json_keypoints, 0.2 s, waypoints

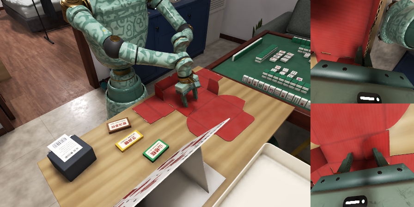R 623 -20 807, 18 13 -97, -3 -99 -14, 61. L 449 89 812, 0 0 -100, -100 5 0, 3. Base. Camera 1080 -636 1442, -58 49 -65, 68 73 -5
{"right": {"points": [600.9, -36.3, 924.1, 624.1, 19.5, 812.9, 621.7, -60.2, 801.6]}, "left": {"points": [449.4, 88.5, 931.6, 438.0, 89.4, 811.6, 460.6, 88.3, 811.6]}, "base": [0.0, 0.0, 0.000]}

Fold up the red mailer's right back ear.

{"right": {"points": [600.5, -41.7, 937.4, 623.8, 14.4, 826.4, 621.4, -65.1, 814.8]}, "left": {"points": [449.3, 90.0, 931.5, 438.6, 89.6, 811.5, 459.2, 88.5, 811.4]}, "base": [0.1, -0.1, -0.001]}
